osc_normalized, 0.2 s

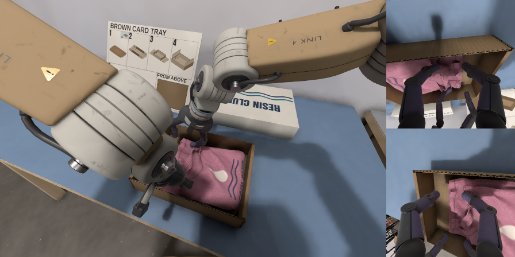R 461 29 852, 21 31 -93, -32 -88 -36, 44, tips 0 -30 146, 0 31 147. L 326 58 851, 32 -3 -95, 35 93 9, 44, tips 0 31 146, 0 -30 146. Base. Head 0 45. Camera 117 0 1245, 70 0 -71, 0 -100 0

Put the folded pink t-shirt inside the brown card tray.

[0.000, -0.003, 0.031, -0.014, 0.016, 0.000, 0.30, 0.000, 0.000, 0.000, 0.000, 0.000, 0.000, 0.000, -0.018, 0.028, -0.037, 0.016, 0.001, 0.29, 0.000, 0.000, 0.000, 0.000, 0.000, 0.000, 0.000, 0.000, 0.000, 0.000, 0.000]
